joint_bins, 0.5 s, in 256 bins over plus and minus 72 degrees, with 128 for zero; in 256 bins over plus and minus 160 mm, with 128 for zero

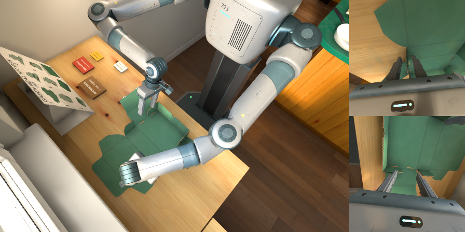R joints 72 33 -94 125 56 -89 4, 508 -113 96, 24 0 -97, 97 -1 24, 69. L joints 71 6 -84 37 91 -103 31, 649 107 48, -50 0 -87, -1 -100 1, 36. Torso joints 774. Base. Camera 832 271 983, -39 -26 -88, -68 73 9

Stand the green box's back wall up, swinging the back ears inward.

128 128 128 128 128 128 128 140 128 127 128 126 127 128 127 72 128 128 128 128
